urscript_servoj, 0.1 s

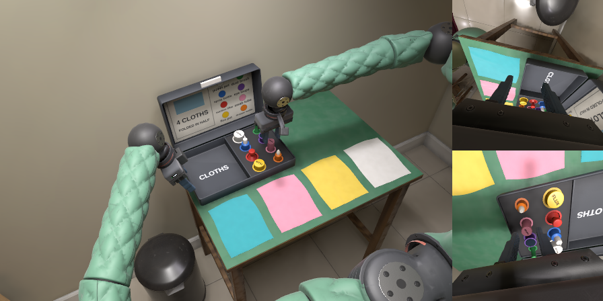R joints 101 7 -95 98 91 -84 83, 672 240 104, 14 2 -99, -15 99 0, 36. L joints 103 92 -92 117 111 -90 -56, 566 546 147, 4 -33 -94, 99 12 0, 59. Torso joints 465. Camera -104 559 959, 66 -14 -73, -30 -95 -9
servoj([1.7549, 0.1162, -1.6507, 1.7127, 1.5941, -1.4618, 1.4460]) # right
rq_move(172) # right
servoj([1.7990, 1.6017, -1.5996, 2.0342, 1.9328, -1.5641, -0.9857]) # left
rq_move(118) # left
set_torso([0.465])

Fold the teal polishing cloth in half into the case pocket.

servoj([1.7687, 0.1122, -1.6313, 1.7259, 1.6088, -1.4577, 1.3491]) # right
servoj([1.7958, 1.6170, -1.6005, 2.0683, 1.9169, -1.5627, -0.9694]) # left
rq_move(125) # left
set_torso([0.464])
